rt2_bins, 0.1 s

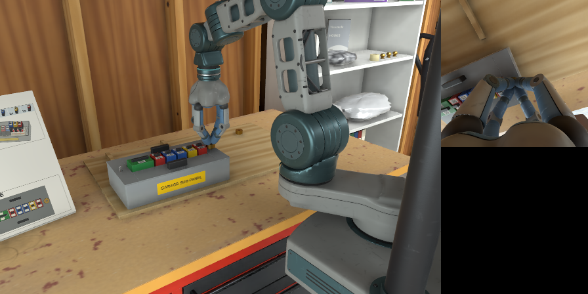R 531 93 110, 0 0 -100, -95 -30 0, 2, tips 0 -11 157, 13 0 158, 0 10 157, -13 0 158. Base. Camera -246 622 476, 75 -54 -39, -59 -81 -1

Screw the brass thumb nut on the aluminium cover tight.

0 128 128 128 128 128 128 245 128 128 128 128 128 128 128 129 128 128 128 128 128 128 128
